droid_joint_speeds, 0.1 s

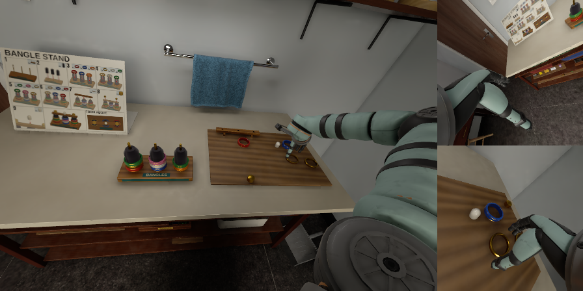R joints 89 109 -112 92 -133 68 -91, 386 -684 55, 0 0 -100, 1 -100 0, 68, tips 13 -1 104, 18 79 105, 3 80 106. L joints -24 84 79 131 134 -112 69, 337 399 306, 0 0 -100, -100 0 0, 81, tips 13 10 103, 18 -89 104, 3 -90 105. Torso joints 161. Base. Head -37 31. Camera 187 -55 521, 55 -51 -66, -58 -80 14

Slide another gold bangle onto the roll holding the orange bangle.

[-0.11, -0.04, -0.06, -0.13, 0.10, -0.24, 0.05, 0.15, 0.000, 0.000, 0.000, 0.000, 0.000, 0.000, 0.000, 0.000, 0.000, 0.00, 0.00, 0.00, 0.00, 0.00, 0.00, 0.00, 0.00, 0.000, 0.000, 0.000, 0.000, 0.000, 0.000, 0.000, 0.000, 0.000, 0.000, 0.000, 0.000, 0.00, 0.00, 0.00]
